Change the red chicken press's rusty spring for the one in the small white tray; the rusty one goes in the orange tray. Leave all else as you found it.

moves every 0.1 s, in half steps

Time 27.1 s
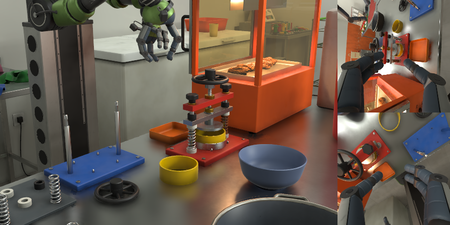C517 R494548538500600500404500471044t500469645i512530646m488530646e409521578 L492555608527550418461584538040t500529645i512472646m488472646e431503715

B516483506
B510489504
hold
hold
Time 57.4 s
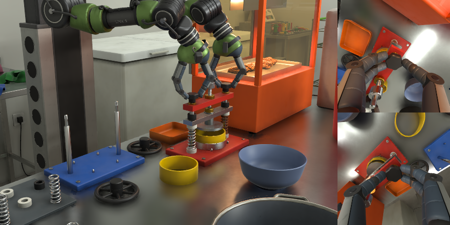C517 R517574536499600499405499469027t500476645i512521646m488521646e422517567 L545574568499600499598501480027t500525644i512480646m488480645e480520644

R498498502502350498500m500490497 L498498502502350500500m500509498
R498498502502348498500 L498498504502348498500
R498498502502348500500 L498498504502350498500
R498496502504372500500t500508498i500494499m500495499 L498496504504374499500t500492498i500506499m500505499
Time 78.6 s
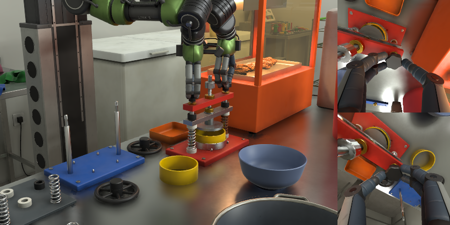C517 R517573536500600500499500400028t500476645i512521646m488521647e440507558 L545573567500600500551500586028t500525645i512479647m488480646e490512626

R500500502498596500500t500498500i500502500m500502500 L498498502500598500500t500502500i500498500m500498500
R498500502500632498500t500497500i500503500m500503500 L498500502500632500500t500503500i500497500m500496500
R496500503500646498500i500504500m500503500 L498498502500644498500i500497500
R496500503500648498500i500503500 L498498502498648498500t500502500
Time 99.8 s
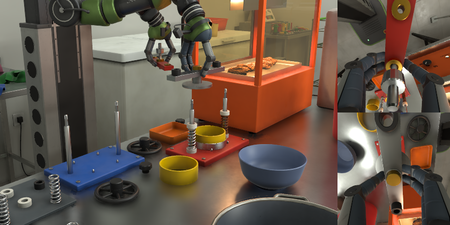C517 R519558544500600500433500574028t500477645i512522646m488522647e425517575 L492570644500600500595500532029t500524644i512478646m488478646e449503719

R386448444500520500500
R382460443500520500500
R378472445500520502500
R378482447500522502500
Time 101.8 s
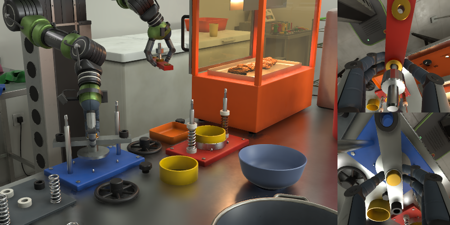C517 R449602515500600500484500599028t500477645i512522646m488522647e384522589 L492570643500600500595500532029t500524644i512478646m488478646e449503719

R504544502
R500532502t500519493i500484494m500483494
R498518502t500506498i500494498m500494498
Rt500499500i500501500m500501500
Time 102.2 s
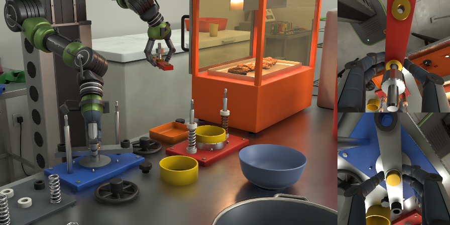C517 R449608515500600500484500599029t500476645i512522646m488522647e386522588 L492570643500600500595500532029t500524644i512478646m488478646e449503719

Rt500498500i500502500m500502500
R498500502t500498500i500503500m500503500
Rt500497500i500504500m500504500
Rt500493500i500507500m500507500
hold
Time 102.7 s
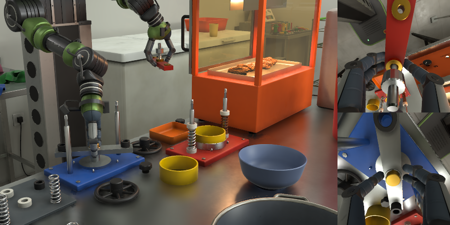C517 R449608516500600500484500599039t500471645i512527646m488527647e386522588 L492570644500600500595500532029t500524644i512478646m488478646e449503719

Rt500497500
hold
hold
Rt500500501
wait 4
R500502500 Lt500467486i500530486m500530486
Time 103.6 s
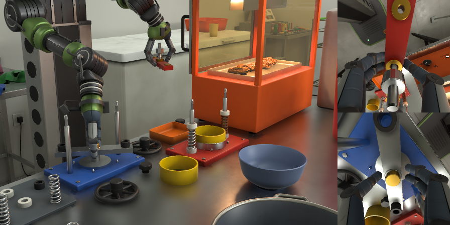C517 R449608516500600500484500599046t500468646i512531646m488531647e386522588 L492570644500600500595500532029t500524644i512478646m488478646e449503719

hold
hold
hold
R498472500
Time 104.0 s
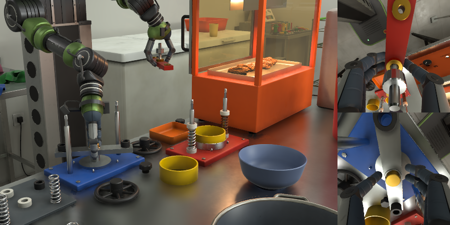C517 R449608516500600500484500599046t500468646i512531646m488531647e386522587 L492570644500600500595500532029t500525645i512478646m488478646e449503719

R498446504502502498500t500501500m500499500
R490428517503502494500i500499500
R481430538505502489500
R476434578506502481500
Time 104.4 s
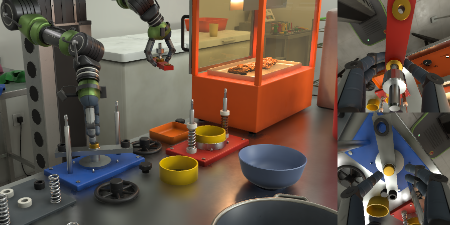C517 R447597519504600501485499599045t500468646i512530646m488530647e382522592 L492570643500600500595500532029t500525645i512478646m488478646e449503719

R484436615509502475500
R507440642510502471500
R534446647510502469500
R570456637508504469500
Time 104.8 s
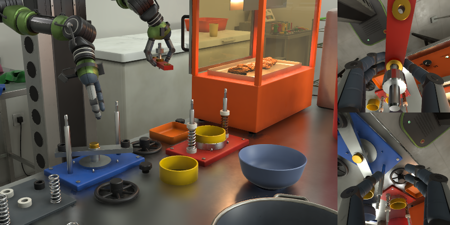C517 R450586543521598506486497599045t500468646i512530646m488530647e364516599 L492570644500600500595500532029t500525645i512478646m488478646e449503719

R598464623508504471500
R624472604505504472500
R642478588505502476500
R657486570505502478500
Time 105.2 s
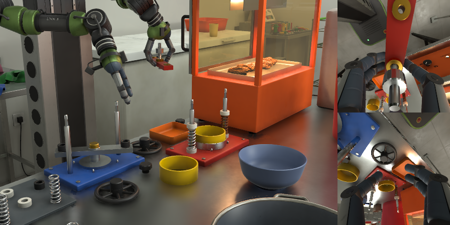C517 R471581561536593507488497599045t500468646i512530646m488530647e362518586 L492570643500600500595500532029t500525645i512478646m488478646e449503719

R662492556504502482500
R664500542502502484500
R666504530500502486500
R665512518499502488500
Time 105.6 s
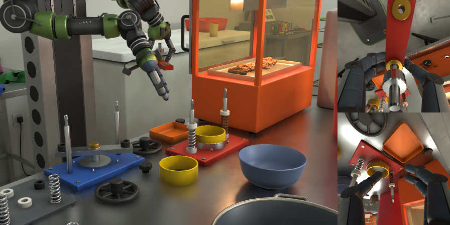C517 R496581567543590508489497599045t500468646i512530646m488530647e384522581 L492570644500600500595500532029t500525645i512478646m488478646e449503719

R666518508499502488500
R663526498499502490500
R656532491497500492500
R628536487
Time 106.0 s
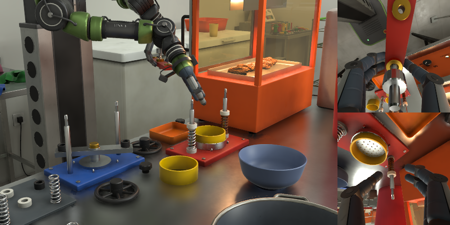C517 R529587568549587507490498599045t500468646i512530646m488530647e412521581 L492570644500600500595500532029t500525645i512478646m488478646e449503719

R594534487496500498500
R552524490
hold
hold
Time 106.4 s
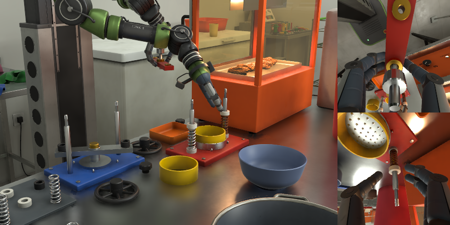C517 R539591566549587505490499600045t500468646i512530646m488530647e426517581 L492570644500600500595500532029t500525645i512478646m488478646e449503719

R496498500
hold
R500502500
R510520501
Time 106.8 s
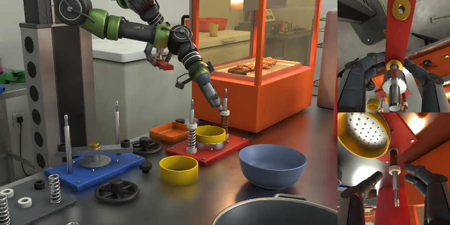C517 R539591566550587505490500599045t500468646i512530646m488530647e427517581 L492570644500600500595500532029t500525645i512478646m488478646e449503719

R522540503
R532556504
R532556504
R520538502
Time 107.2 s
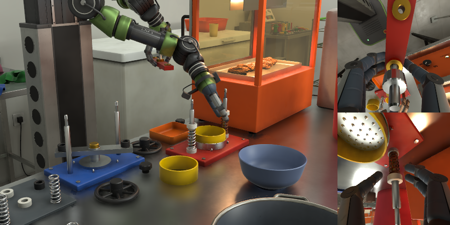C517 R544600567550587505490500599045t500468646i512530646m488530647e437512581 L492570644500600500595500532029t500525645i512478646m488478646e449503719

hold
hold
R496498500t500505500i500496500m500496500
Rt500506500i500495500m500495500
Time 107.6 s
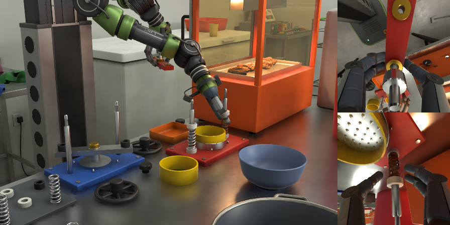C517 R545602567550587505490499599040t500471646i512528646m488528647e440511581 L492570644500600500595500532029t500525645i512478646m488478646e449503719

Rt500506500m500495500
Rt500506500i500495500m500495500
Rt500506500i500495500m500495500
Rt500506500i500495500m500495500
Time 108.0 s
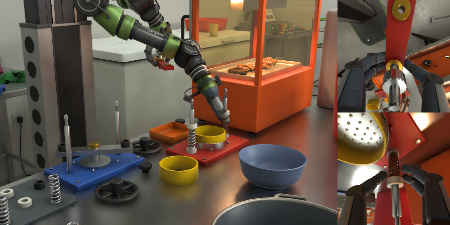C517 R545602567549587505490499599027t500478646i512523646m488522647e440510581 L492570644500600500595500532029t500525645i512478646m488478646e449503719

Rt500506500i500495500m500495500
Rt500506500i500495500m500495500
Rt500506500i500495500m500495500
Rt500500499i500501500m500495500
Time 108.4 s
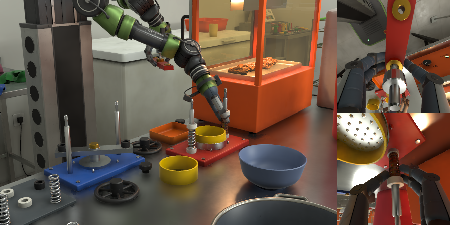C517 R545601567550587505490499600019t500483647i512520647m488518647e440510581 L492570644500600500595500532029t500525645i512478646m488478646e449503719

Rt500504498i500498499m500498499
Rt500509496i500494498m500495498
Rt500514495i500490497m500493497
Rt500510497i500492498m500493498
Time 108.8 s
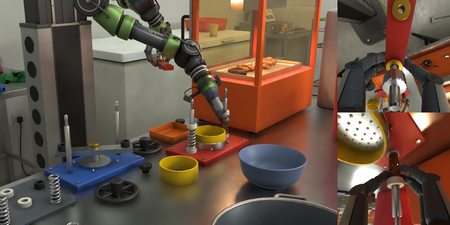C517 R545602567549587505490499600017t500484645i512519647m488517647e440510581 L492570644500600500595500532029t500525645i512478646m488478646e449503719

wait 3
R496498500
hold
hold
R496476500
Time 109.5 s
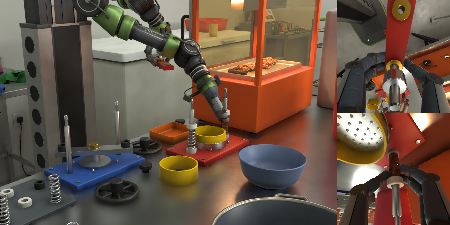C517 R545601567549587505490499600017t500484645i512519647m488517647e440510581 L492570644500600500595500532029t500525645i512478646m488478646e449503719

R496452500
R496422500
R496406500
R496394500
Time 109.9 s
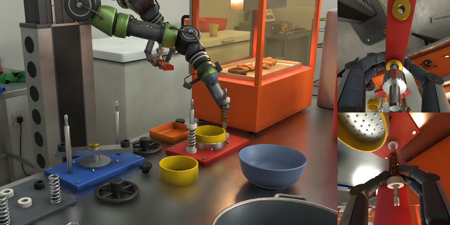C517 R545589567550587505490500600017t500484645i512519647m488517647e434514581 L492570644500600500595500532029t500525645i512478646m488478646e449503719

R496390500t500510496i500491497m500492497
R496390500t500512495i500490496m500491496
R496392500t500513495i500488496m500490496
R496396501500500498500
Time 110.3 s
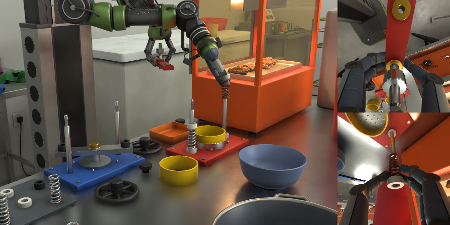C517 R545570567550587505490500600016t500484645i512519646m488517646e429516581 L492570644500600500595500532029t500525645i512478646m488478646e448503719

R492406501
R479428506500502500500
R465454510500504500500
R440488517500506500500
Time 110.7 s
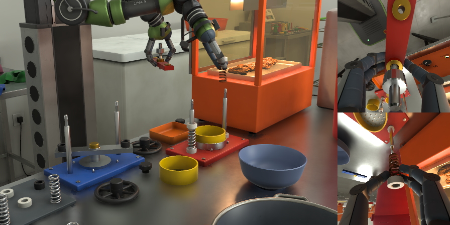C517 R541558568550587505492500600016t500484645i512519646m488517646e426517581 L492570644500600500595500532029t500525645i512478646m488478646e449503719

R419516522
R402544528500506500500
R398562530500506500500
R400576530500506500500
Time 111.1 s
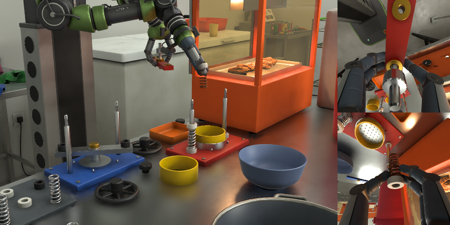C517 R525566573550587503495500600016t500484645i512519646m488517646e412521582 L492570644500600500595500532029t500525645i512478646m488478646e449503719

R406584529500506500500
R410590525
R416596524500504500500
R425600521500504500500
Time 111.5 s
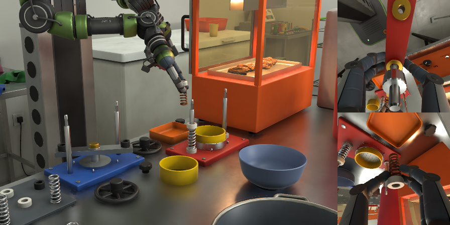C517 R510582577550587501498500600016t500484645i512519646m488517646e398523582 L492570644500600500595500532029t500525645i512478646m488478646e449503719

R437600519500506500500
R454586513
R473568507
R488540503
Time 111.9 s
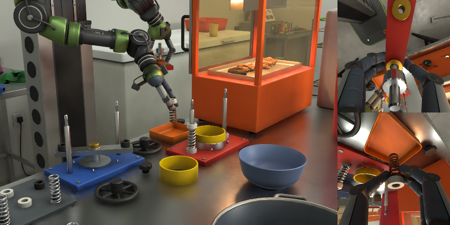C517 R503597579550587500500500600016t500484645i512519646m488517646e394523581 L492570644500600500595500532029t500525645i512478646m488478646e449503719

hold
hold
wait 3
R498500500
hold
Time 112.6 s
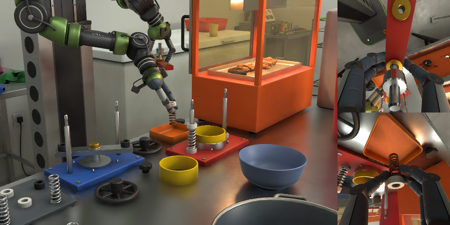C517 R503598579550587500500500600016t500484645i512519646m488517646e394523581 L492570644500600500595500532029t500525645i512478646m488478646e449503719

hold
hold
R502514498503500504500
R506530497505500511500
R506542497
